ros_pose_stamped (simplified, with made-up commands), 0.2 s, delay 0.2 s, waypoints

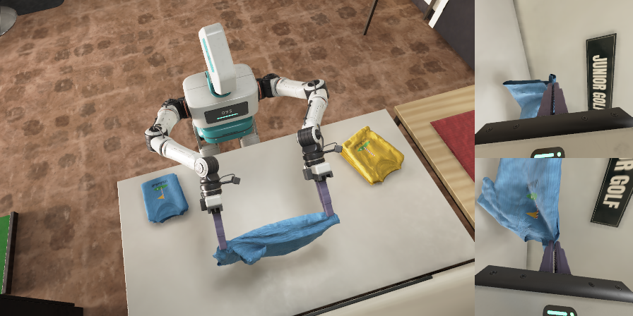R 760 -152 361, 86 -6 -50, 50 1 86, 4. L 753 213 363, 87 1 -50, 50 1 87, 4. Base. Camera 1013 -99 1344, -49 7 -87, 26 96 -7
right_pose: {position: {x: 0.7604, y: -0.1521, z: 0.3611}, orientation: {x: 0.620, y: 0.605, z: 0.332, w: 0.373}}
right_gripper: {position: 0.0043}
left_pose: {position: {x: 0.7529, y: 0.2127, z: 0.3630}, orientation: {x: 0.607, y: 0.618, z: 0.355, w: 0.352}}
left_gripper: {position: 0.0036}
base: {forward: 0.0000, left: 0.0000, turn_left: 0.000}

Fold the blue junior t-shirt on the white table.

right_pose: {position: {x: 0.7385, y: -0.1566, z: 0.3311}, orientation: {x: 0.620, y: 0.604, z: 0.332, w: 0.373}}
right_gripper: {position: 0.0000}
left_pose: {position: {x: 0.7336, y: 0.2178, z: 0.3330}, orientation: {x: 0.607, y: 0.617, z: 0.356, w: 0.352}}
left_gripper: {position: 0.0000}
base: {forward: -0.0006, left: 0.0000, turn_left: 0.000}
